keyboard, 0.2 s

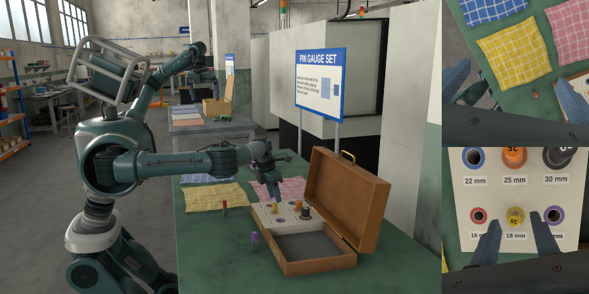R 179 522 1199, 25 96 10, 35 1 -94, 38. L -77 181 1526, 9 98 19, 90 0 -44, 110. Base. Camera 634, -1 26 97, 100 5 0

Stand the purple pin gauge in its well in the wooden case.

R> a17 s36 e2
